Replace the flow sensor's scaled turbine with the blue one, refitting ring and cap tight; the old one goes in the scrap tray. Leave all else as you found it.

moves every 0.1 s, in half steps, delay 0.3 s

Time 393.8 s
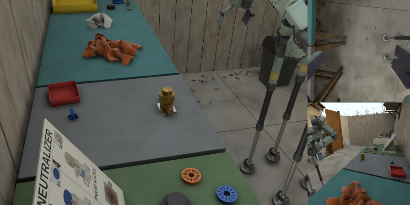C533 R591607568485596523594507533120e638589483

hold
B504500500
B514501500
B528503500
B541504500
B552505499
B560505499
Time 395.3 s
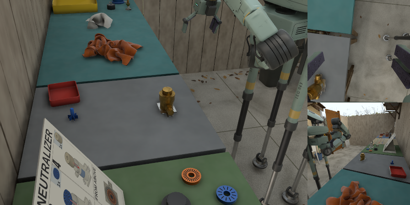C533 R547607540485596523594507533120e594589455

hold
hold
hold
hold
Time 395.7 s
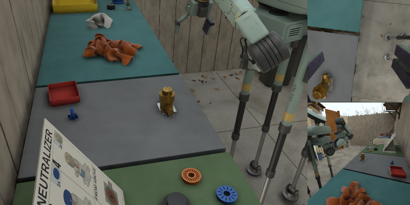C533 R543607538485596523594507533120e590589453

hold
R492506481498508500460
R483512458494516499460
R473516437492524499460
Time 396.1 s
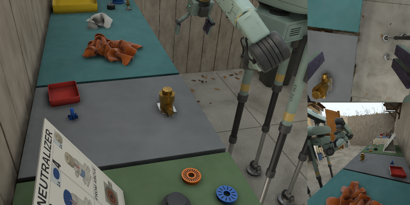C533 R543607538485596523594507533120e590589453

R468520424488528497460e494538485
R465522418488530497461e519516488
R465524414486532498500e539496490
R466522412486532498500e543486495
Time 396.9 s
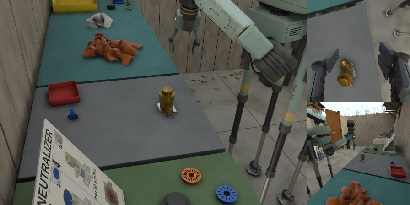C533 R531615508496599514600505493072e595596448

R467522418488530501500e508494501
R470518424488528499500e502498500
R475514439490524499500e500492504
R477512451492518499500e505484507
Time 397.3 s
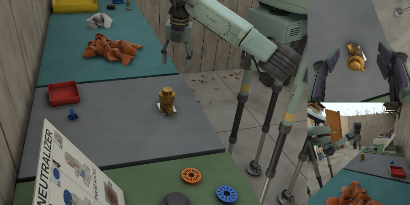C533 R523620490499600506595503470072e598595448

R484508462494512501500e508484505
R492504481496506502500
hold
hold
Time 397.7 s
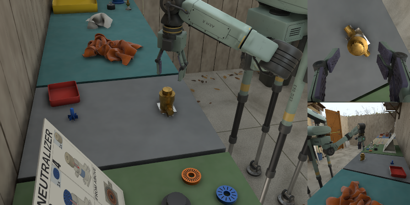C533 R519622480500600501590500457072e598593449

hold
hold
hold
R498522500500500500474
R496544498
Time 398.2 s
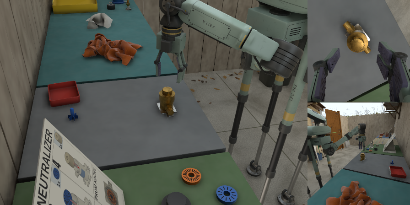C533 R519622479500600500590500456072e598593449

R494558497
R496554498
R498546500
R500532500
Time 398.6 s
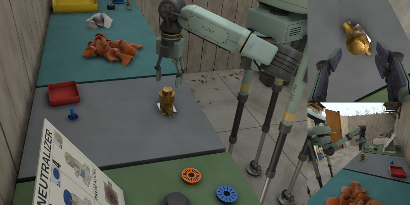C533 R518631478500600500590500456052e598596448

R500518500
hold
hold
hold
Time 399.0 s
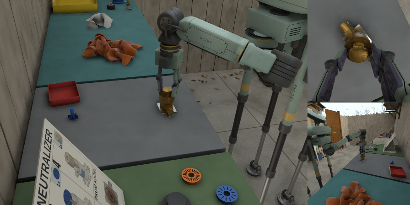C533 R518637478500600500590500456046e599600446

R500498500500500500460
R500498500500500500460
R500500500500500500460
R500500500500500500461
hold
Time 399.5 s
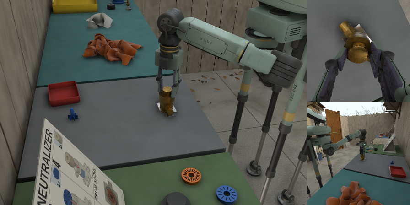C533 R518637478500600500590500456039e599600446

hold
hold
hold
R502500498500486500500
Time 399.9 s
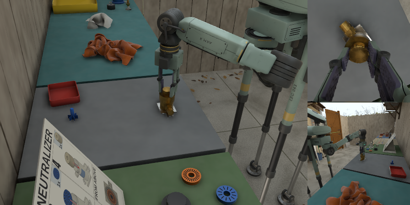C533 R517637478500600500590500456034e599600446

R502500498500458500500
R502500498500430500500
R502500498500406500500
R502500498500390498500
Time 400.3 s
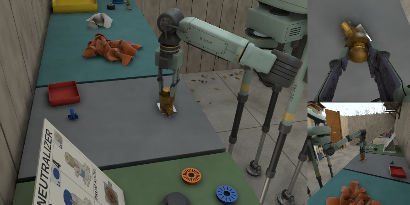C533 R517637478500600500595500468034e599599447

R502500498500386498500e511472511
R502500498500388498500e505484507
R502500498500386498500e500500500
R500500498500386498500e494504499
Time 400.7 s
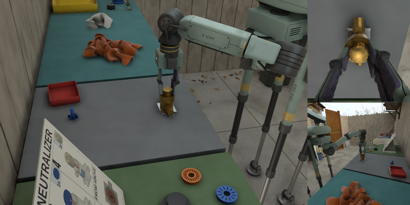C533 R518637478499600500588500547034e602592449

R500500498500386498500e498504500
R500500498500388500500e500498502
R500500498500386500500e502498500
R500500498500384500500e498506496
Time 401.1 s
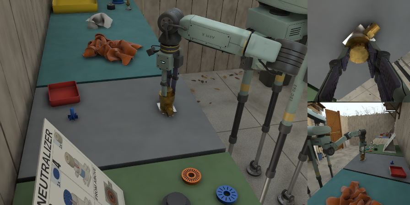C533 R518637478500600500536500593034e602592449

R500500498500386500500e502498500
R500500498500386500500e502500500
R500500498500386500500e504498500
R500500498500386500500e500504498
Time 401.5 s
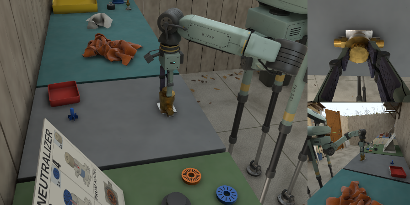C533 R518637479500600500449500586034e602592449

R500500498500384500500e506496501
R500500496500388500500e502502498
R500500496500386500500e502502498
R500500496500384500500e502502498
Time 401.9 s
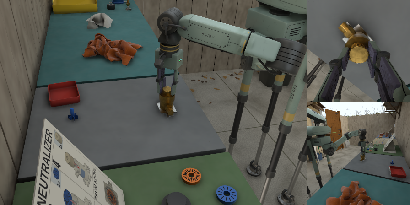C533 R518637479500600500405500532034e602591449

R500500496500384500500
R500500496500394500500e512468515
R502500496498412500500e505484509
R502500496498438500500e498508496
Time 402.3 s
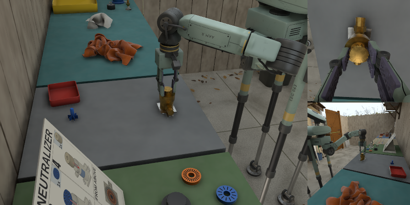C533 R518637479500600501412500453034e602590450

R502500496498470500500
hold
hold
R500500500500500500500
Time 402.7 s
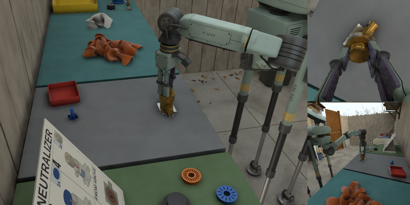C533 R517637479500600500441500419034e603589450

hold
hold
hold
R500500500500500500510
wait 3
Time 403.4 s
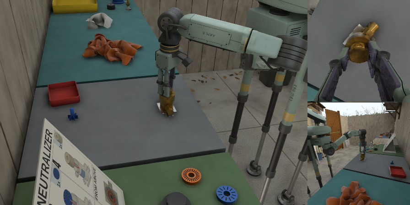C533 R517637479500600500441500419034e603589450

R500500500500502500500
R502500498500520500500
R502500498500548500500
R502502498498576500500
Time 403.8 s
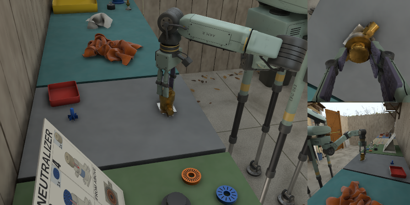C533 R517637479500600500441500420044e603589450

R500500500498596500500
R500500500500604500500e482544484
R500500500500606500500
R500502498500610500500e492516495
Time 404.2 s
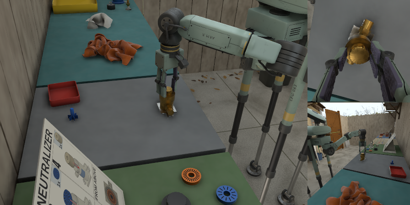C533 R518637478500600500406500465044e601594448

R500500500500610500500
R500500500498608500500e500496502
R500500500500606500500e498498502
R502500500500606500500e502494502
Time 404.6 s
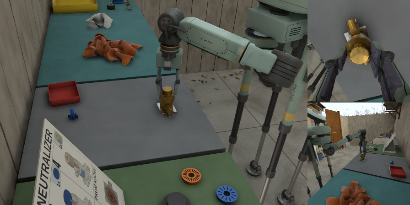C533 R518637478500600500406500533044e599600446

R500500500500608500500e498502500
R500500500500608500500e502494502
R500500500500608500500e500500500
R500500500500608500500e498504498
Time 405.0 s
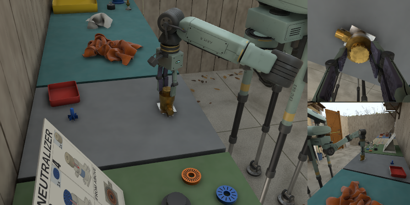C533 R518637478500600500455500590044e599600446

R500500500500606500500e500504498
R500500500500608500500e500500500
R500500500500608500500e502498500
R500500500500606500500e500500500
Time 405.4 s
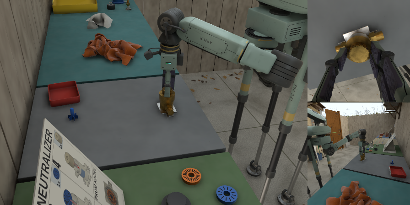C533 R518637478500600500531500595044e599600446

R500500500500608500500e502498500
R500500500500608500500e502498500
R500500500500606500500e502494502
R500500500500606500500
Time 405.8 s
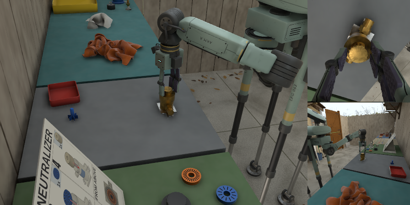C533 R518637478500600500589500546044e599600446

R500500500500608500500e500502500
R498500500500608500500e500500500
R500500500500606500500e504492502
R500500500500608500500e500504498
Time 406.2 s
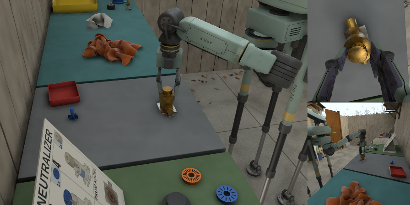C533 R518637478500600500595500470044e599600446

R500500500500608500500e504494500
R500500500500610500500e498506498
R500500500500608500500
R500500500500594500500
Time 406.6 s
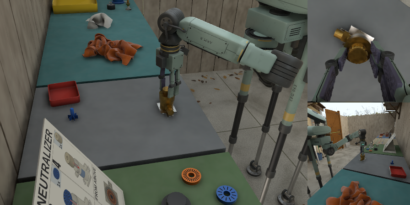C533 R518637478500600500548500412044e599600446

R500500500500576500500e492514497
R500500500500548500500
Re502492502
hold
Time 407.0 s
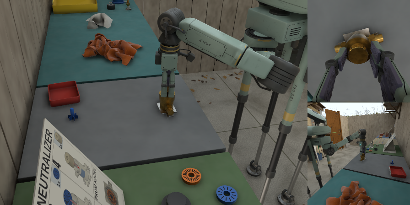C533 R518637478500600500482500402044e597604445

hold
R500500500500500500460
R500500500500500500460
R500500500500500500460
